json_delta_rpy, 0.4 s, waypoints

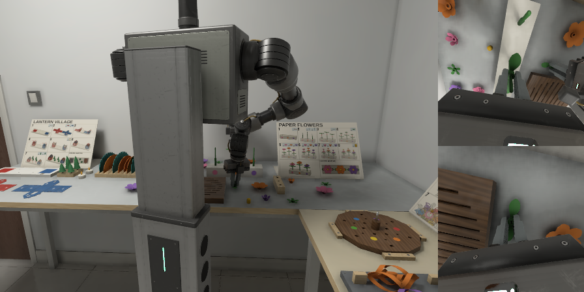R 335 -76 20, 16 14 -98, 64 -77 0, 13. L 492 -31 142, -1 -1 -100, -96 -27 2, 14. Base. Camera -741 -369 474, 92 32 -24, 32 -95 -1

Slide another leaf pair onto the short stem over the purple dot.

{"right": {"position": {"x": 0.2, "y": 0.1, "z": -0.5}, "grip": 0.08}, "left": {"position": {"x": 0.2, "y": 0.0, "z": 0.8}, "grip": 0.27}, "base": {"forward": 0.1, "left": 0.0, "turn_left": 0.0}}
